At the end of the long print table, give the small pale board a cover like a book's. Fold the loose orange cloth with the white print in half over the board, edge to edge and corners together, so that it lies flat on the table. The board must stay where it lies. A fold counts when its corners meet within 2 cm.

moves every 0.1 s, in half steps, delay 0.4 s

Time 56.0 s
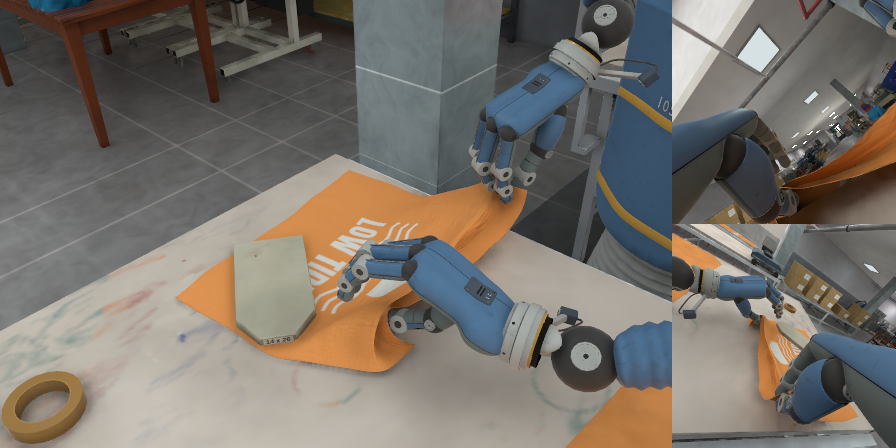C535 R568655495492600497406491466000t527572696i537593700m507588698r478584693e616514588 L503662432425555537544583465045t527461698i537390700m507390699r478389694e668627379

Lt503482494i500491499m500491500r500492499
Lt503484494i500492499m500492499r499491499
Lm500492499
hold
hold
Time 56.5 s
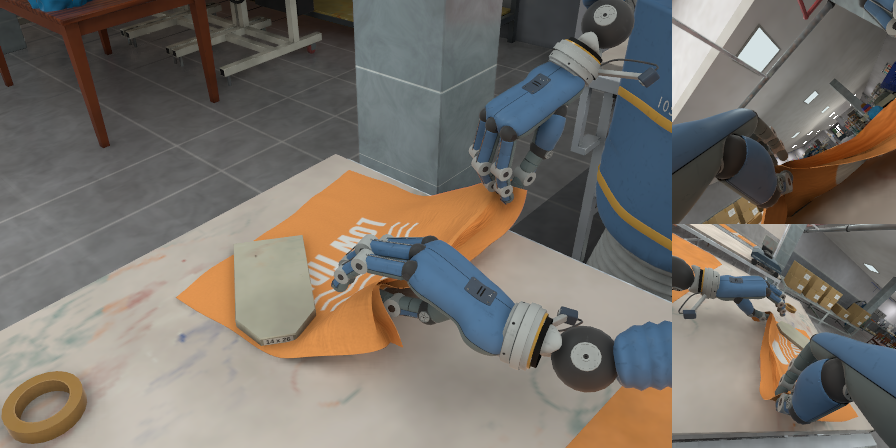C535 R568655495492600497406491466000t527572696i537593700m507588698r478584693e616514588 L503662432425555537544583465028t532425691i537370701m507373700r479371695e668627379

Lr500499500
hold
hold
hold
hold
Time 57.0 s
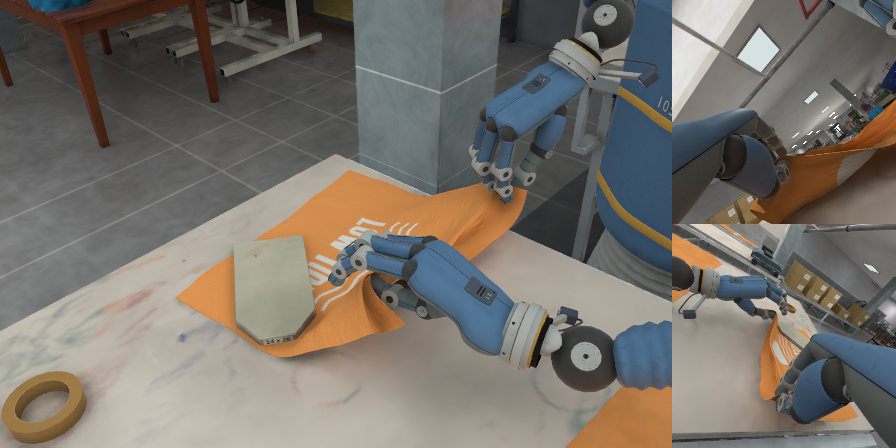C535 R568655495492600497406491466000t527572696i537593700m507588698r478584693e616514588 L503662432425555537544583465021t535409685i537362700m507362699r478362694e668627379

hold
hold
hold
hold
hold
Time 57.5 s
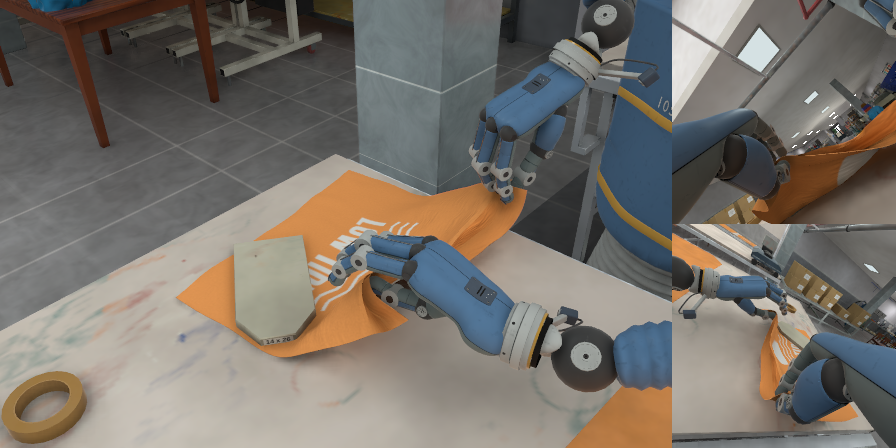C535 R568655495492600497406491466000t527572696i537593700m507588698r478584693e616514588 L503662432425555537544583465021t535409685i537362700m507362699r478362694e668627379

hold
hold
hold
hold
hold
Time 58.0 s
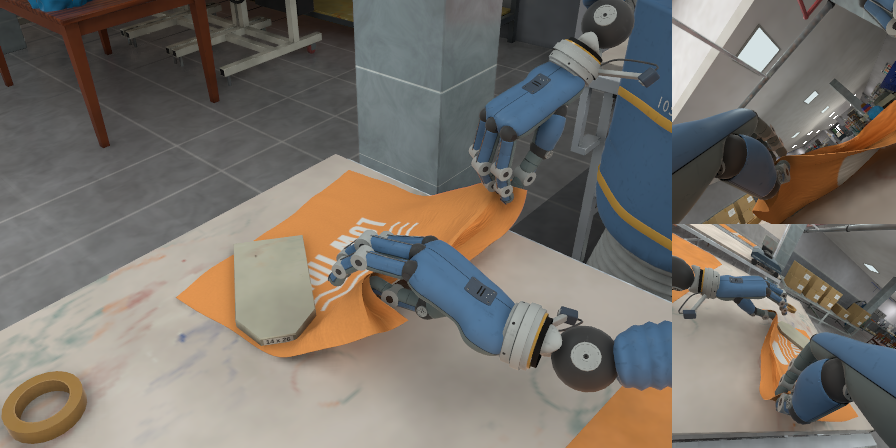C535 R568655495492600497406491466000t527572696i537593700m507588698r478584693e616514588 L503662432425555537544583465021t535409685i537362700m507362699r478362694e668627379

Li500512500
Li501510500
Li501510500
Li500508500
Li500508500
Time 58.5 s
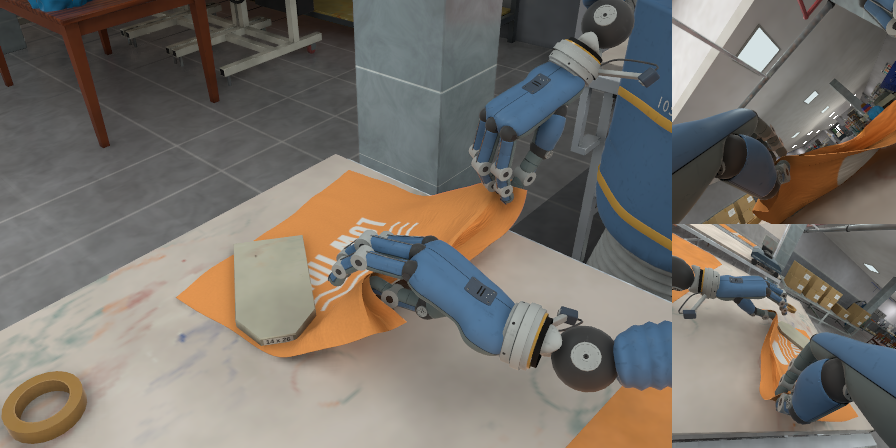C535 R568655495492600497406491466000t527572696i537593700m507588698r478584693e616514588 L503662432425555537544583465021t535409685i537362700m507362699r478362694e668627379

Li500508500
Li500508500
Li499508500
Li499507500
hold
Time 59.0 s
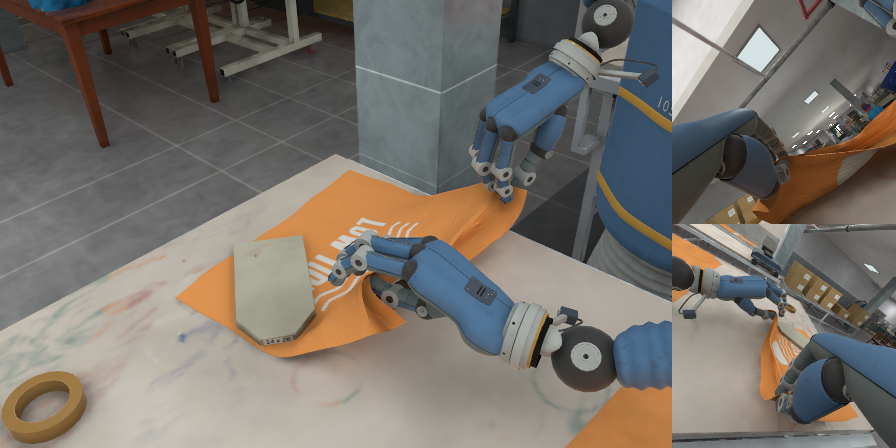C535 R568655495492600497406491466000t527572696i537593700m507588698r478584693e616514588 L503662432425555537544583465013t535409685i537378700m507362699r478362694e668627379

hold
hold
hold
hold
hold
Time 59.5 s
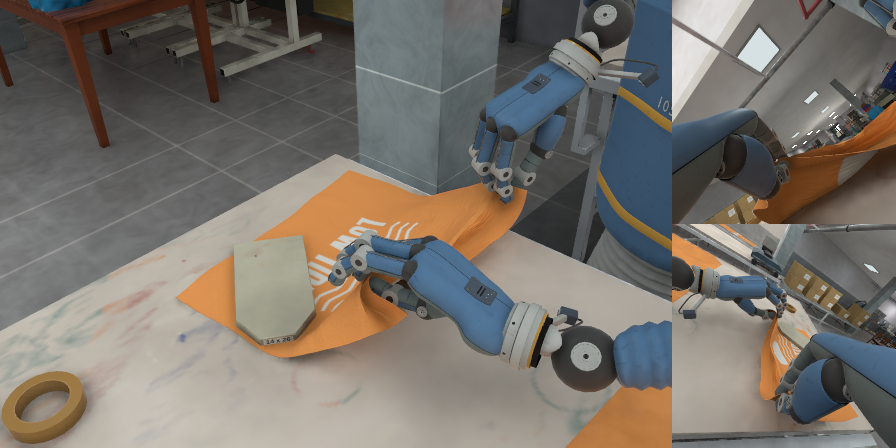C535 R568655495492600497406491466000t527572696i537593700m507588698r478584693e616514588 L503662432425555537544583465009t535410686i537387700m507362699r478362694e668627379

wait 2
R490496493501504498500 L495496488496500498500
R477494483499506497500 L487496473496502495500
R467492473500510496500 L479494458495502493500
R460490468500510496500 L478494452494502490500
R460490468500510496500 L476494451494502490500
R463490467500510496500 L478494452494502490500
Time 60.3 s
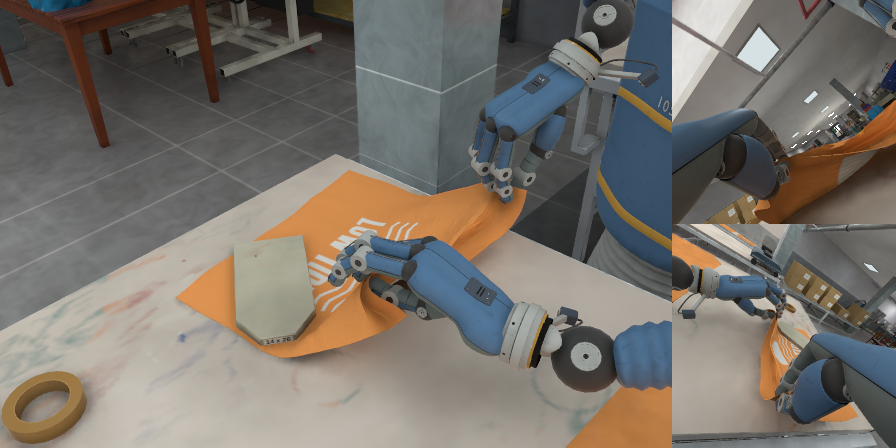C535 R568655494492600497406491467000t527572696i537593700m507588698r478583693e616514588 L502662432425555537544583465010t535410686i537387700m507362699r478362694e668627379

R463490467500510496500e474532468 L478494452494500490500
R463492467500510496500e475534466 L478494452492500489500
R460490468501510498500e475536466 L476494451492500489500
R463492467499510497500e469540468 L476494451491500491500
R460490468499510497500e469542468 L476496451493500492500
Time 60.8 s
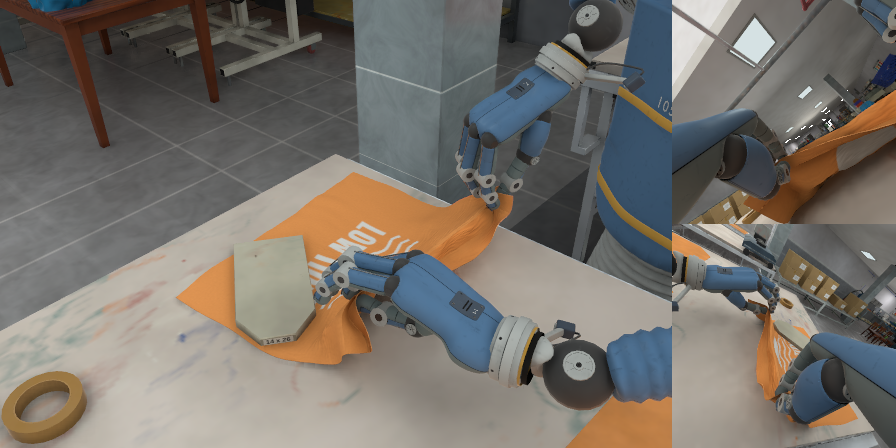C535 R561654489495600499404495473000t527573696i537593700m507588698r478583693e612518585 L498662423429560537547579461010t535410686i537387700m507362699r478361694e662620380

R464490470499510497500 L479494455493500492500
R474492477499508497500 L485496468
hold
hold
hold
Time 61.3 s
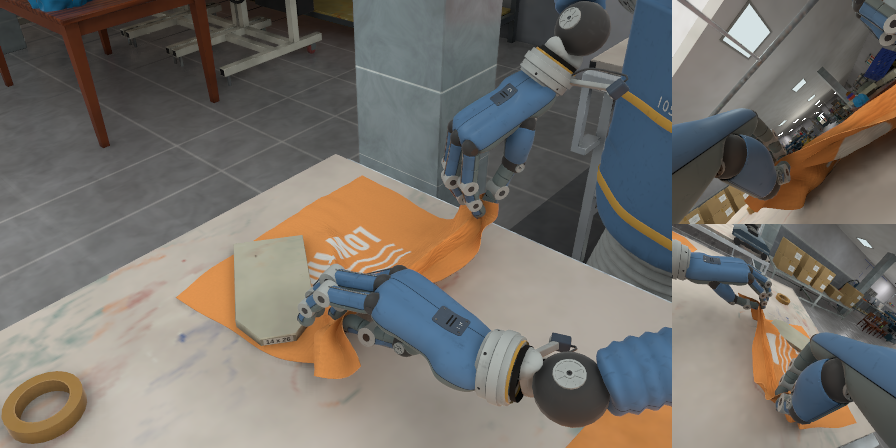C535 R553653481499600500402499480000t527573696i537593700m507588698r478583693e607524580 L493663412434567535552574457010t535410686i537387700m507362699r478361694e655615382

hold
R501496503499500502500
L501496503
hold
hold
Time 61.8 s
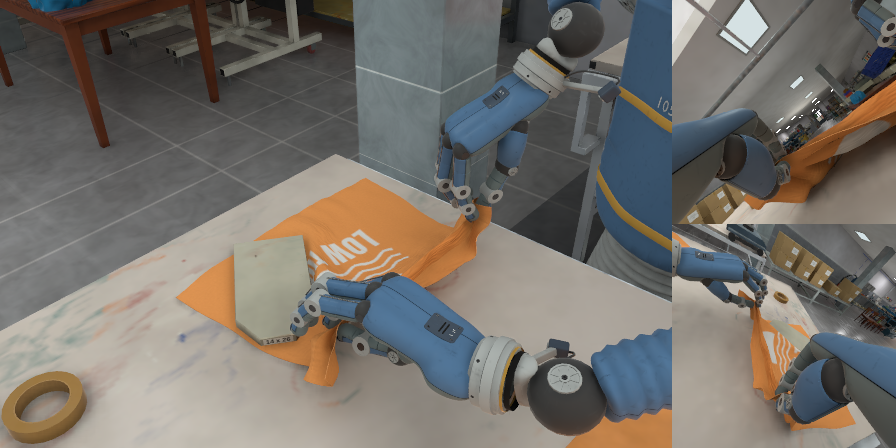C535 R550653479500600500401500483000t528573696i537593700m507588698r478583693e605526578 L492663409436569534554572456010t535410686i537387700m507362699r478361694e652613383

hold
hold
hold
hold
hold
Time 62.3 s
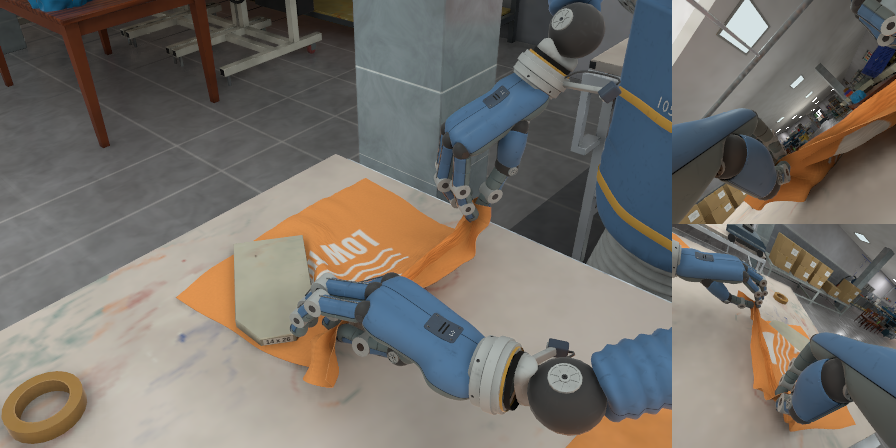C535 R550653479500600500401500483000t528573696i537593700m507588698r478583693e606526578 L492663408435569533554572456010t535410686i537387700m507362699r478361694e652613383

hold
hold
hold
hold
hold
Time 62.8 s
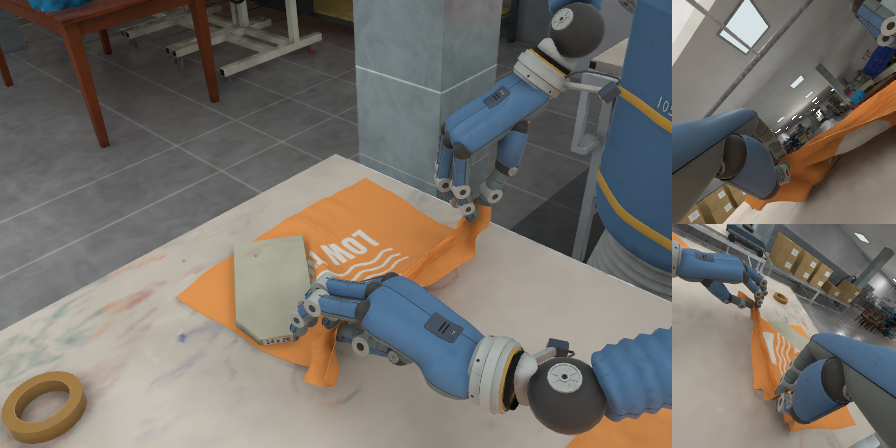C535 R550653479500600500401500483000t528573696i537593700m507588698r478583693e606526578 L491663409435569533554572456010t535410686i537387700m507362699r478361694e652613383

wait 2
R505498507 L515504492500500496500
R511498510 L530514482500500491500
R516500513 L542522472500500487500
R518500514 L545524470501500485500
R519500515 L544526476502500488500
R518500514 L544528485502500488500
R518502514 L544532494503500490500
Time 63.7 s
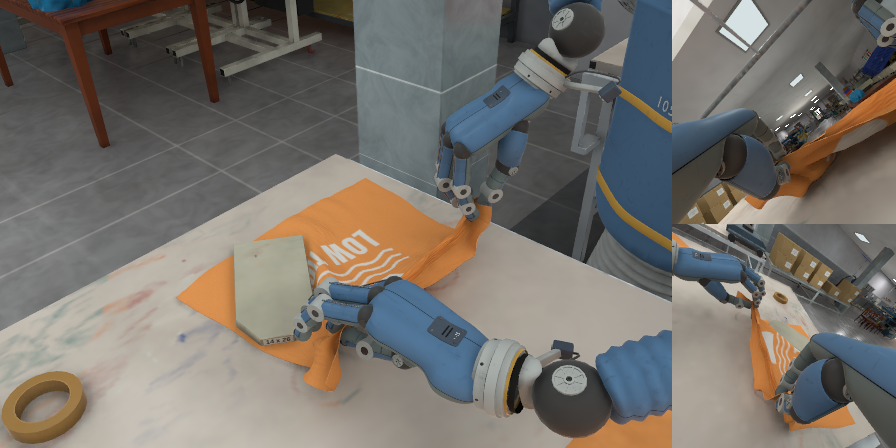C535 R551653479500600500401500483000t528573696i537593700m507588698r478583693e606526578 L494665407437570533556570456010t535410686i537387700m507362699r478361694e653612383

R518502514 L545534496503500490500
R518500514 L545532496502500492500
R518498514 L542530497502500492500
R514498512 L530520498
L519510499
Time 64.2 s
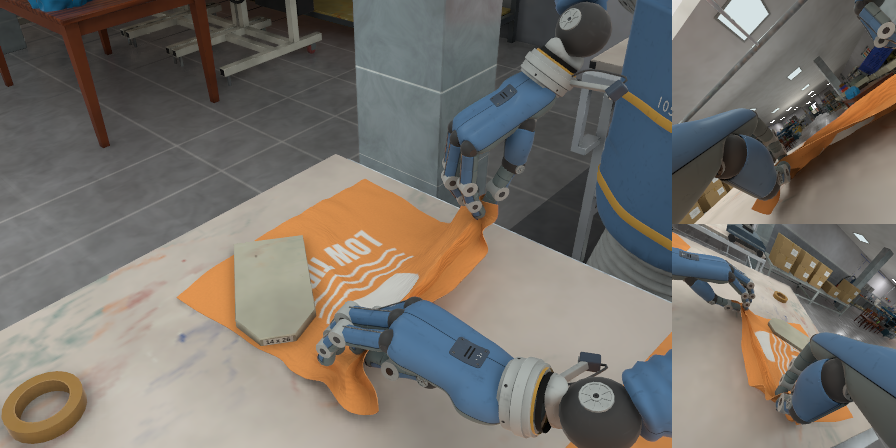C535 R554654481500600500401500483000t528573696i537593700m507588698r478583693e607524579 L502671403443575534561566457010t535411686i537386700m507362699r478361694e658611380

R504498505
hold
hold
hold
hold
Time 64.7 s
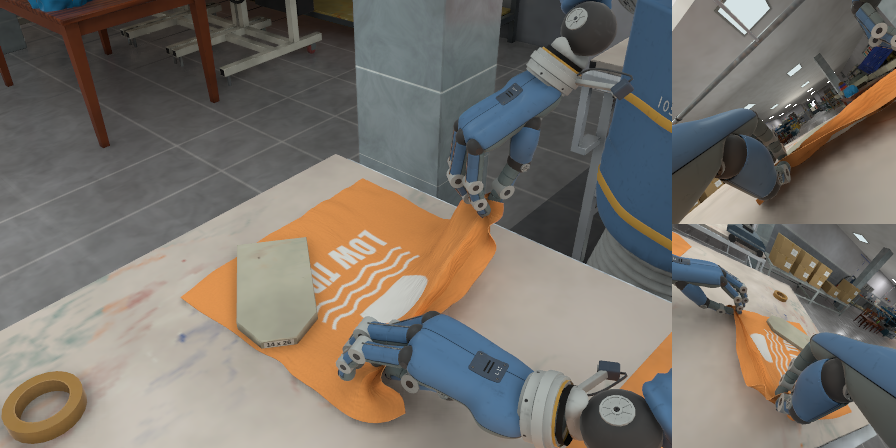C535 R556654483500600500401500483000t528573696i537593700m507588698r478583693e609523580 L509676402446576535564565458011t535411686i537386700m507362699r478361694e663611378

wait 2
Li500491500
hold
Li500491500
L503496504i500490500
Li500490500
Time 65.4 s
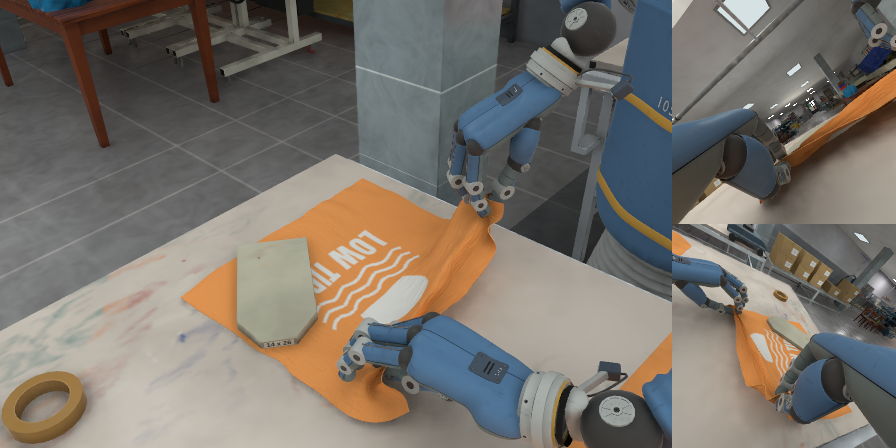C535 R556654483500600500401500483000t528573696i537593700m507588698r478583693e608523580 L509677402446576535564564458011t535411686i537385700m507362699r478361694e663611379

Li500491499
Li500492499
hold
hold
hold
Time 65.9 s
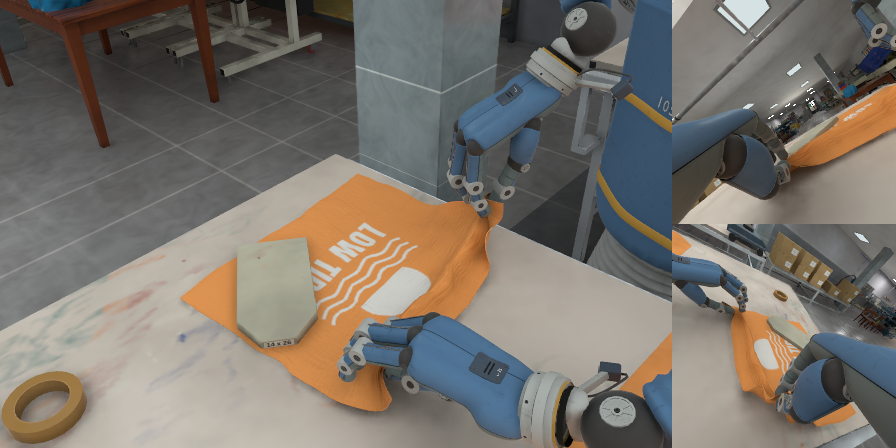C535 R556654483500600500401500483000t527573696i537593700m507588698r478583693e608523580 L509677402446577535564564458018t535409685i537369701m507362699r478361694e663611379

hold
hold
hold
hold
hold
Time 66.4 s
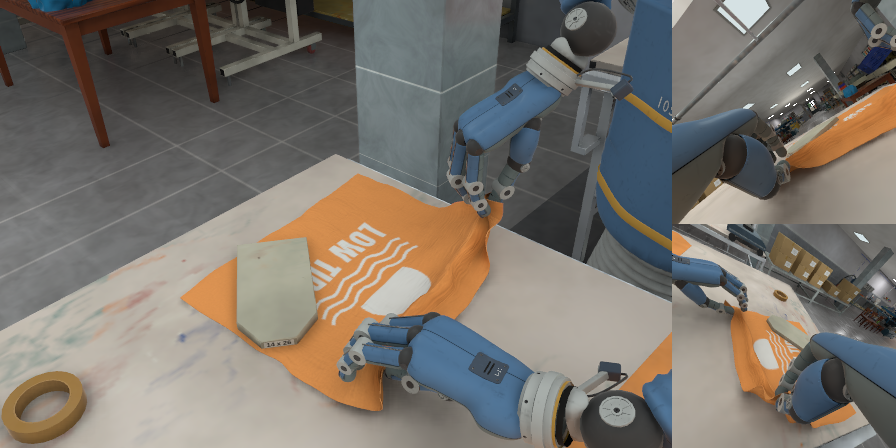C535 R556654483500600500401500483000t527573696i537593700m507588698r478583693e608523580 L509677402446576535564564458021t535409685i537362700m507362699r478361694e663611379

hold
hold
hold
hold
hold
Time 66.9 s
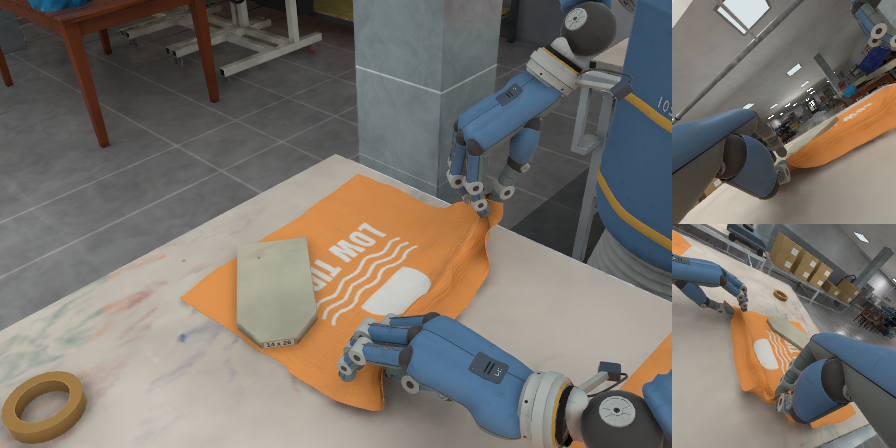C535 R556654483500600500401500483000t527573696i537593700m507588698r478583693e608523580 L509677402446577535564564458021t535409685i537362700m507362699r478361694e663611379

hold
hold
hold
hold
L503498499496490495500
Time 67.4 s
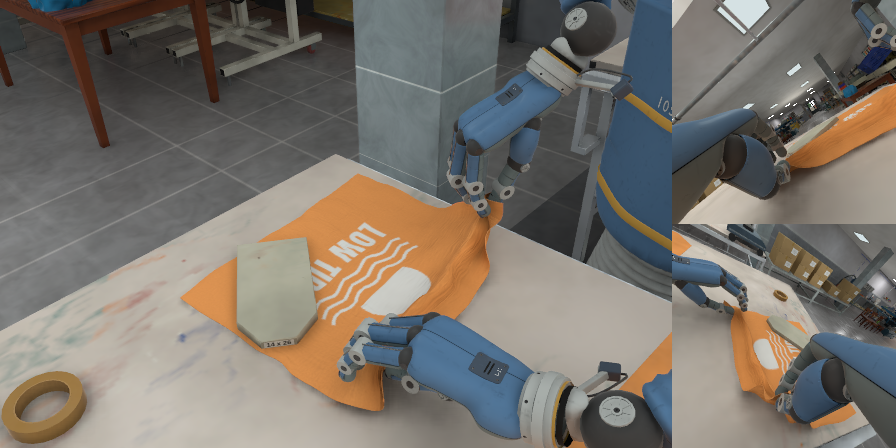C535 R556654483500600500401500483000t527573696i537593700m507588698r478583693e608523580 L509677402446576535564564458021t535409685i537362700m507362699r478361694e663611379

L502502496489480490500
L503504495487472486500
L504504493485468485500
L506504489488468489500
L503504486489468492500
L503504481489468494500
L502504483491470495500
